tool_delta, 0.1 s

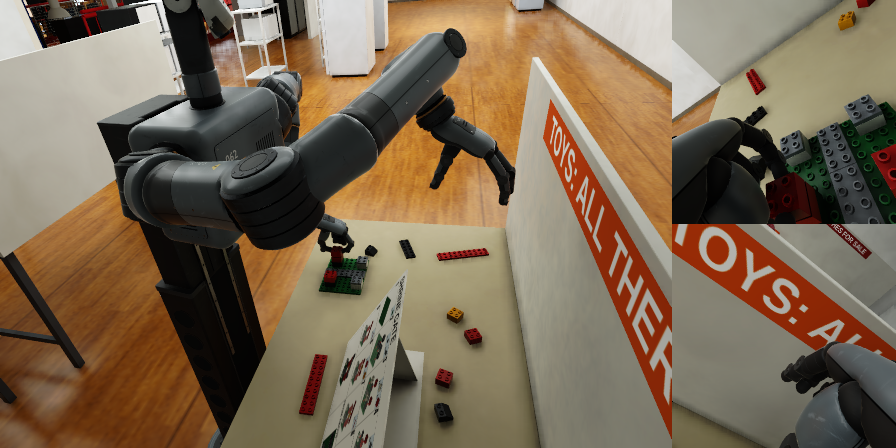R 204 367 652, 0 100 0, 93 0 -37, 96, tips 17 -13 122, 29 106 123, 6 107 125, -18 107 121. L -69 792 1052, 1 100 -2, -100 1 -2, 14, tips 16 -25 107, 26 -66 110, 6 -44 64, -13 -42 57. Base. Camera 1606, -5 55 84, 100 9 0

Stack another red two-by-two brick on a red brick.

R500500500 L498501510500500500486t503485495i499516491m500500500r500500500 B500500500
